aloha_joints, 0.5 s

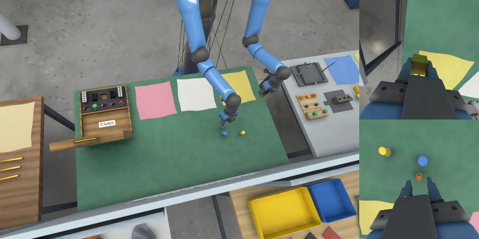R joints -19 33 63 -1 -84 3, 641 -20 98, 20 6 -98, 28 -96 0, 40. L joints 10 10 100 0 -110 -8, 487 289 106, 0 0 -100, 4 -100 1, 38. Torso joints 801. Base. Camera 934 -450 1166, -32 13 -94, 20 98 7
[0.180, 0.180, 1.743, 0.005, -1.919, -0.140, 0.40, -0.339, 0.572, 1.104, -0.012, -1.469, 0.056, 0.43, 0.801, 0.000, 0.000, 0.000]

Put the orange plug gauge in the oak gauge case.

[0.205, 0.168, 1.766, 0.003, -1.937, -0.192, 0.29, -0.344, 0.595, 0.986, -0.012, -1.369, 0.062, 0.43, 0.801, 0.000, 0.000, 0.000]
